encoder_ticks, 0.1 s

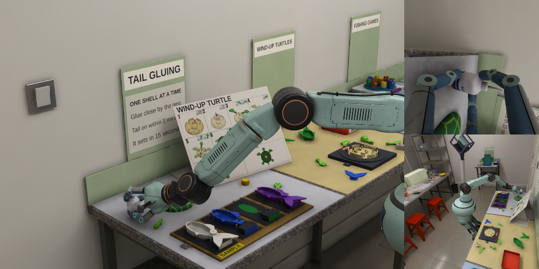R joints -29 71 58 63 -37 -16, 760 302 48, 90 -8 -42, 32 -53 78, 40, tips 0 -30 146, 21 12 145, -25 17 146. Torso joints 285. Base. Camera -163 1538 823, 45 -82 -34, -88 -47 -3
1715,2856,2712,2768,1631,1871,40,0,-30,146,21,12,145,-25,17,146,285,0,0,2048

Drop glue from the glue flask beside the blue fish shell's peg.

1715,2856,2712,2768,1631,1871,25,0,-21,144,16,10,144,-17,9,143,285,0,0,2048
